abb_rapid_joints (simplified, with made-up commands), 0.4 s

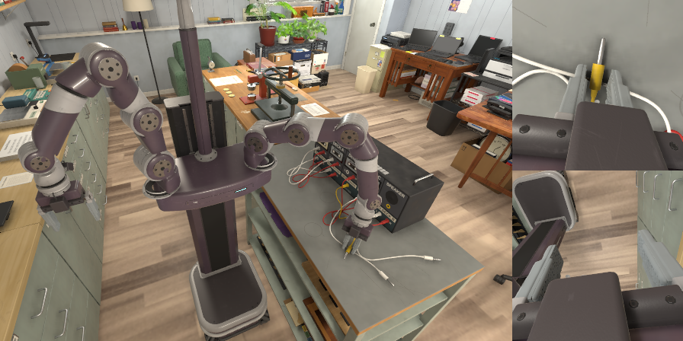R joints 70 -1 7 130 0 44 -70, 150 -435 302, 0 0 -100, 0 -100 0, 94. L joints 43 65 1 96 38 26 -139, 395 421 19, 13 -23 -96, -87 -49 0, 27. Torso joints 821. Base. Camera 831 -154 889, -73 30 -62, 39 92 0
T_ROB_R: MoveAbsJ [70.1,-0.6,6.8,130.0,0.0,43.8,-70.0], v10, fine, tool0;
T_ROB_R: g_MoveTo 94.0;
T_ROB_L: MoveAbsJ [43.0,65.3,1.1,96.4,37.5,25.6,-139.1], v10, fine, tool0;
T_ROB_L: g_MoveTo 27.4;
Set_torso [821.4];
Set_base [0.0,0.0,0.0];

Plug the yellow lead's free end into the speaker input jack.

T_ROB_R: MoveAbsJ [70.2,-0.5,6.8,129.9,0.0,43.9,-70.2], v10, fine, tool0;
T_ROB_L: MoveAbsJ [43.0,57.2,1.0,102.9,36.8,25.6,-132.2], v150, fine, tool0;
T_ROB_L: g_MoveTo 0.3;
Set_base [0.0,0.1,0.0];
